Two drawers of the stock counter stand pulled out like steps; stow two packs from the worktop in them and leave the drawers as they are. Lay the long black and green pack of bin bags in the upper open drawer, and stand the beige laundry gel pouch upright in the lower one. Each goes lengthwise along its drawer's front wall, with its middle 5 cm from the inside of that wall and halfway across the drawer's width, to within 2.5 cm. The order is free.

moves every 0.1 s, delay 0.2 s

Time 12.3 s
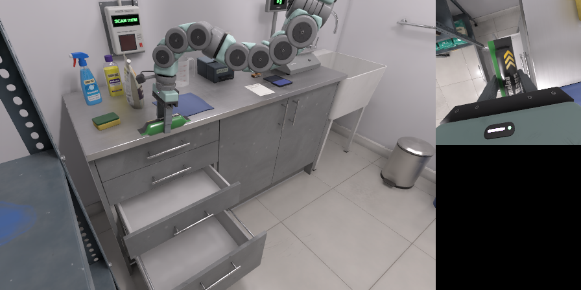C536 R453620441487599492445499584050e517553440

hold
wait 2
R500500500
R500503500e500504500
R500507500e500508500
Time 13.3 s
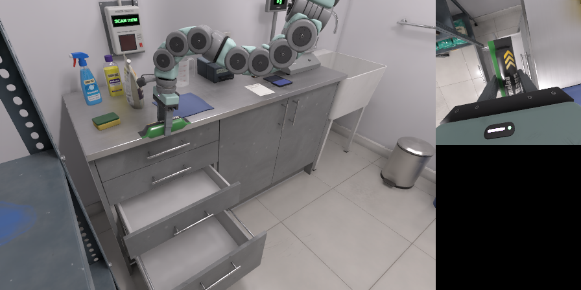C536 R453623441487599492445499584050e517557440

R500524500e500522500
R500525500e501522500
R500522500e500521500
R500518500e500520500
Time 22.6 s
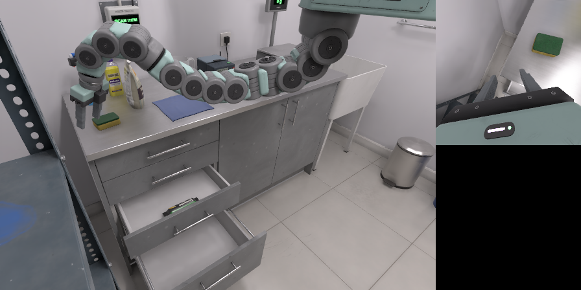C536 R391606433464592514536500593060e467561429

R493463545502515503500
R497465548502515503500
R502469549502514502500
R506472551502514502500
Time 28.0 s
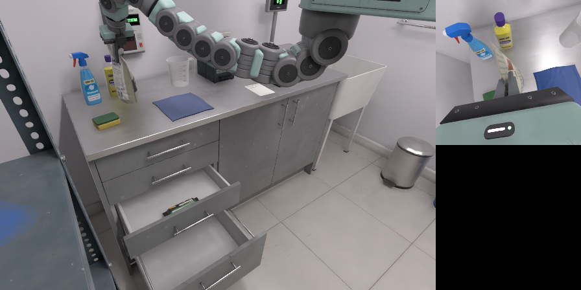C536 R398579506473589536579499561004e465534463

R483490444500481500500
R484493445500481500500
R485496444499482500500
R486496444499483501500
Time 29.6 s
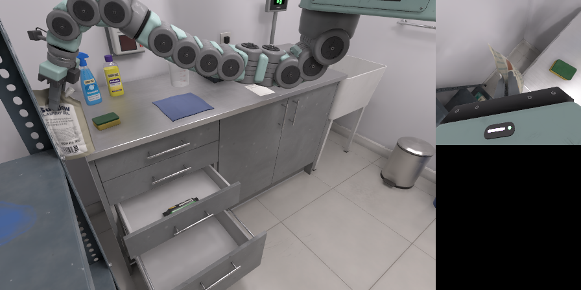C536 R381588412455589501502500600004e464538425

R515537466500493500500
R518540470500494500500
R519543474500494500500
R520543477500494501500
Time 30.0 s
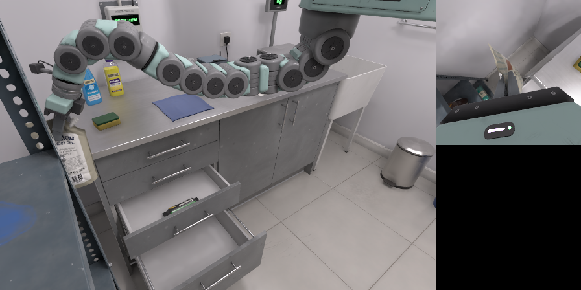C536 R387604396456590496491499600004e467555416

R522544482500495501500
R523545483500496500500
R523545486500496500500
R523546488500496500500
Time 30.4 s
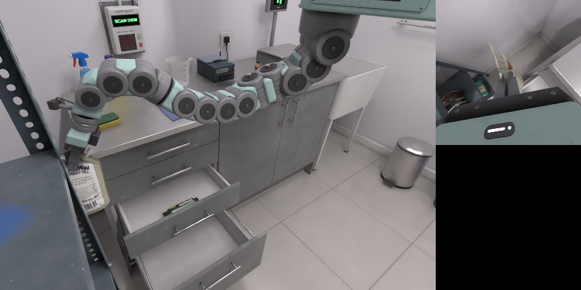C536 R397624387456590493483500599004e476576408

R525546490500497500500
R526546492500497500500
R528545494500497500500
R529544496500497500500
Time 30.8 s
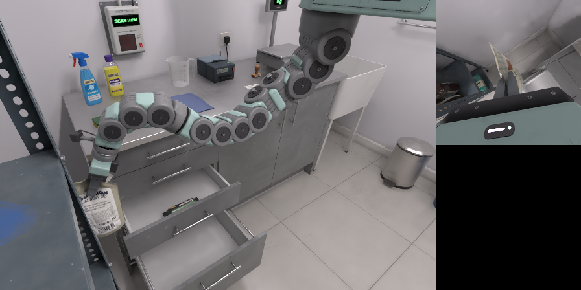C536 R407645382457590490478500598004e486595403

R531544498501497500500
R531541500500497501500
R532541502500497501500
R534542505500497500500
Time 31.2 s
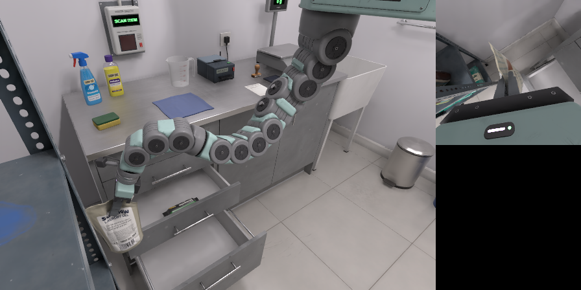C536 R420665380458590488473500596004e500612401

R534540506500498500500e536534508
R534539507501498500500
R535539509501498500500
R536536509500498500500
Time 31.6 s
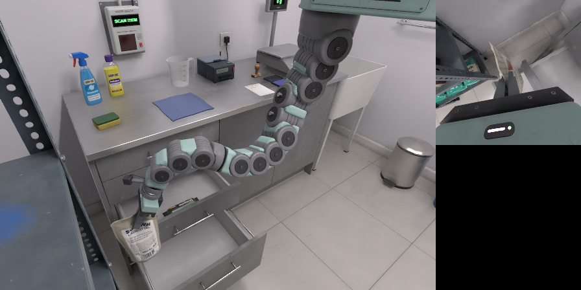C536 R435684382458590487470500595004e516627402

R538537511500498500500
R537537512500498500500
R537536514500498500500
R538535515500498500500
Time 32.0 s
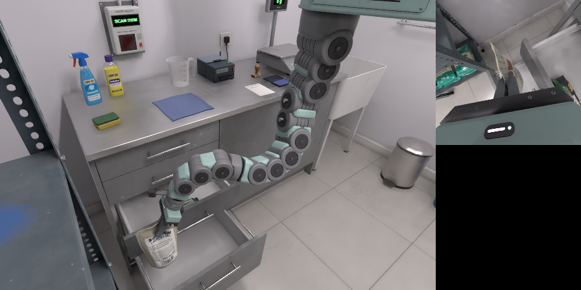C536 R451701386459590486467500594004e533639406

R537532515500498500500
R536531515500498500500
R529524513
R521516510
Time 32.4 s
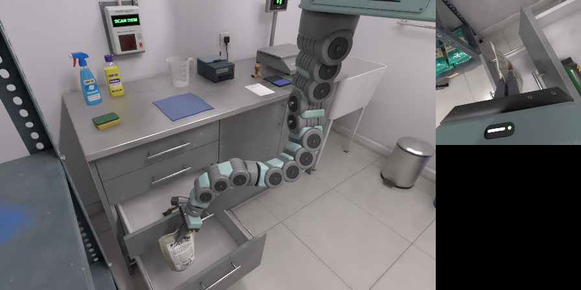C536 R467717392460590484464500593004e549648412

R510506505
hold
hold
hold
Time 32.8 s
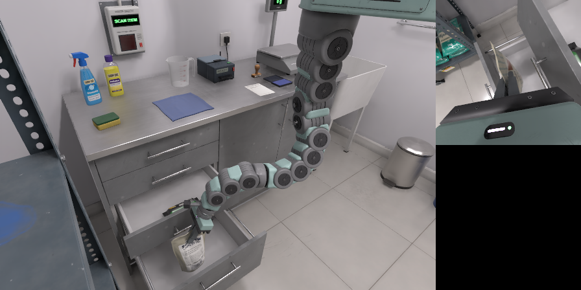C536 R475725396460590484463500593004e559652416

hold
hold
R499498500
hold
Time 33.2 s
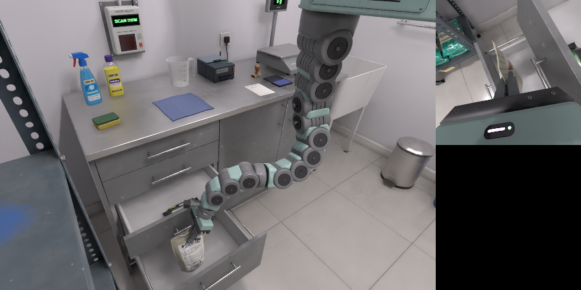C536 R475724396460590484463500593004e559652416

R499498500
hold
hold
hold
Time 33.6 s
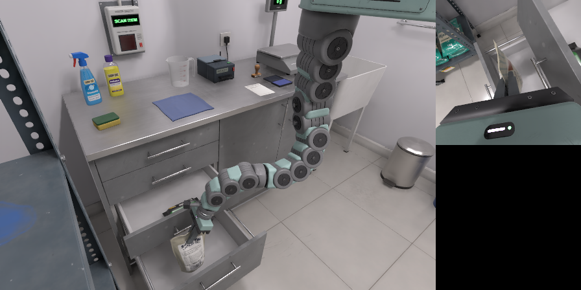C536 R475725396460590484463500593004e559652416

R508507505
R518519511
R528532516
R530539517
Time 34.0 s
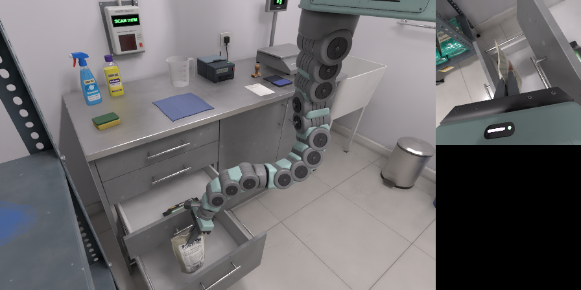C536 R476728397460590484463500593004e560653417

R524542514
R517542510
R510545505
R505548501
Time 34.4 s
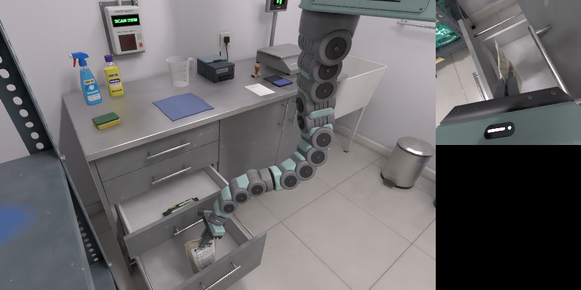C536 R487745403460590484463500593004e568659423

R501545499
R500537500
R501526501
R501516502
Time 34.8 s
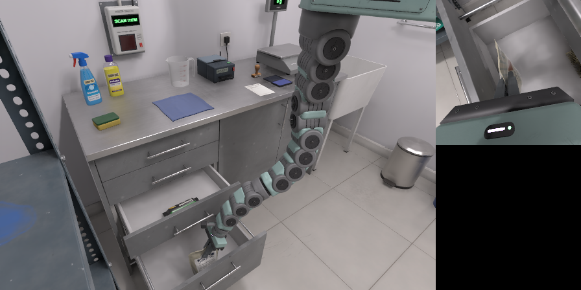C536 R489766403459590484463500593004e562665425

R501509501
R499504500
R500501499
hold
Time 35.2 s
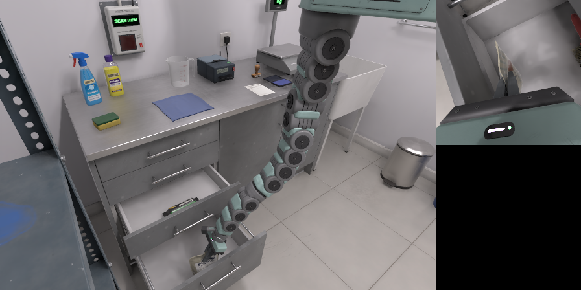C536 R489774404460590484463500593004e555666426

hold
hold
hold
R499499500500500500538
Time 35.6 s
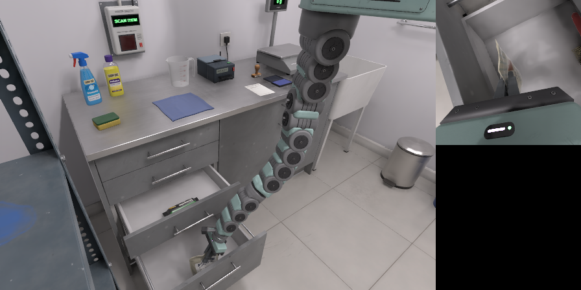C536 R489775404460590484463500593004e555667426

hold
R499498500
hold
hold
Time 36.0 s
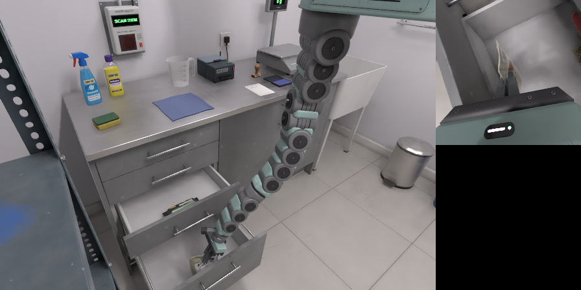C536 R489775404460590484463500593003e554667426

hold
hold
hold
R501497500
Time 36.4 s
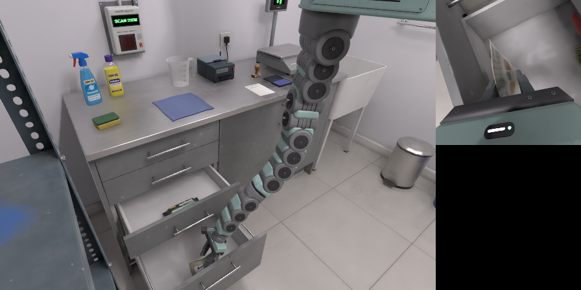C536 R489774404460590484463500593042e555666426

R502491500
R504482500
R503472501500499502500
R503464501499500503500
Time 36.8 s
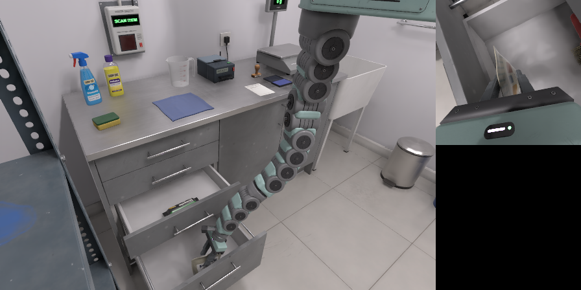C536 R490772404460590484463500593042e557666426

R501457500498500505500
R497453499498500507500
R494452499498500507500
R493453499497500506500
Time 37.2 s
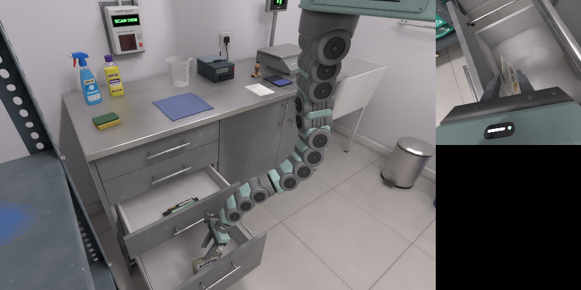C536 R491755404456588482463500593042e570664426

R492453499498500505500
R494460501499500504500
R495469501
R496480501
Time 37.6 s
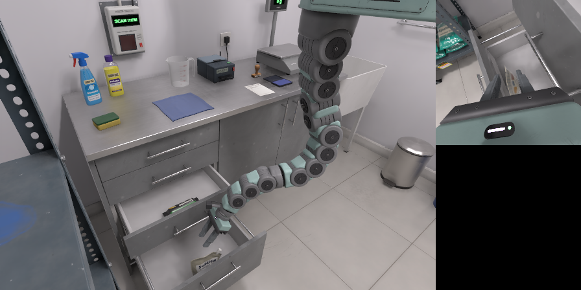C536 R489735404450584480463500593042e578658426

R499492500
hold
hold
hold
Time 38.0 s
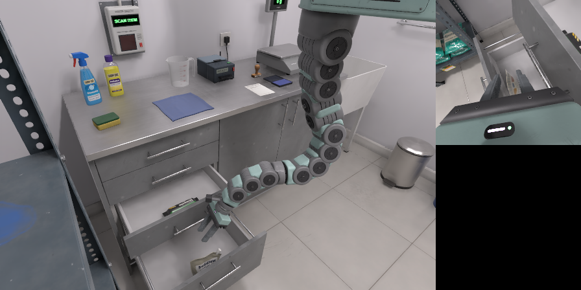C536 R488728404448583479463500593042e580656426

hold
hold
hold
hold
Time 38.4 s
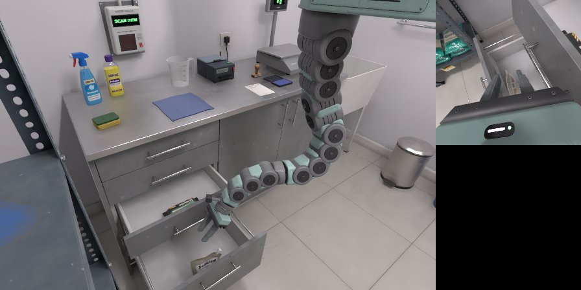C536 R488728404448583479463500593042e580656426

hold
hold
hold
hold
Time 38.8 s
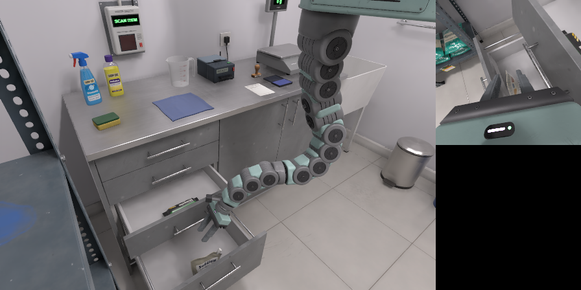C536 R488728404448583479463500593042e580656426

hold
hold
hold
hold
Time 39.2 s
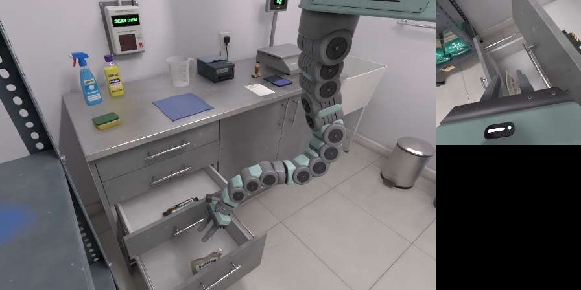C536 R488728404448583479463500593042e580656426

done
